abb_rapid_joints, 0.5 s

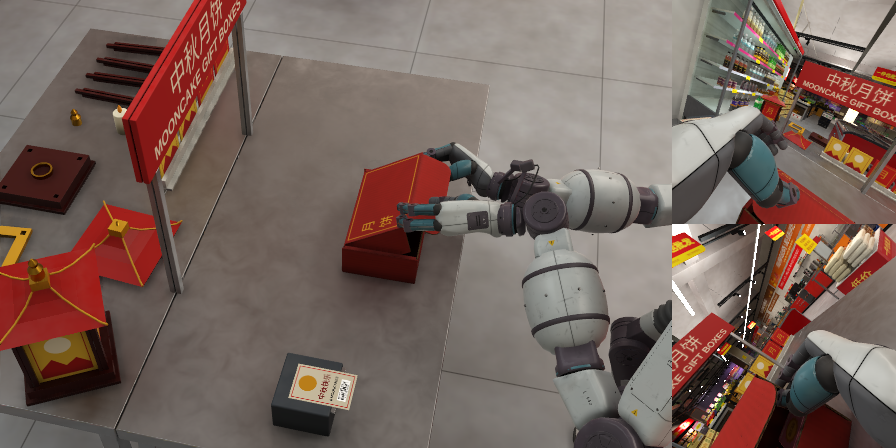R joints 7 9 -15 117 -63 -34 155, 647 -160 910, 91 40 -3, 40 -91 0, 2, tips 22 44 153, 30 66 155, 6 67 154. L joints 43 38 -55 135 -27 -79 126, 617 51 1007, 71 -50 -49, -67 -71 -24, 64, tips 21 -16 154, 30 -100 155, 6 -100 155. Torso joints 498. Base. Camera 538 1250 2246, 14 -66 -74, -98 -21 0
T_ROB_R: MoveAbsJ [7.5,8.9,-15.3,117.4,-63.5,-33.8,154.5], vmax, fine, tool0;
T_ROB_R: g_MoveTo 2.0;
T_ROB_R: Set_thumb [22.1,44.2,153.2];
T_ROB_R: Set_index [30.2,66.1,155.2];
T_ROB_R: Set_middle [5.8,67.1,154.5];
T_ROB_L: MoveAbsJ [42.5,38.4,-54.8,135.2,-27.4,-79.2,126.1], vmax, fine, tool0;
T_ROB_L: g_MoveTo 63.7;
T_ROB_L: Set_thumb [21.0,-15.8,153.8];
T_ROB_L: Set_index [30.0,-99.7,154.8];
T_ROB_L: Set_middle [5.8,-100.1,154.8];
Set_torso [497.6];
Set_base [0.0,0.0,0.0];

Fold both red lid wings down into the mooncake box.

T_ROB_R: MoveAbsJ [7.4,9.2,-15.3,117.5,-63.0,-33.6,154.3], vmax, fine, tool0;
T_ROB_R: g_MoveTo 4.5;
T_ROB_R: Set_thumb [22.1,43.1,153.2];
T_ROB_R: Set_index [30.1,67.3,155.3];
T_ROB_R: Set_middle [5.8,68.2,154.6];
T_ROB_L: MoveAbsJ [54.0,33.7,-58.4,133.3,-9.6,-86.8,105.8], vmax, fine, tool0;
T_ROB_L: g_MoveTo 63.8;
T_ROB_L: Set_thumb [21.1,-15.5,153.8];
T_ROB_L: Set_index [29.9,-99.3,154.8];
T_ROB_L: Set_middle [5.9,-99.5,154.7];
Set_base [0.1,0.1,0.0];
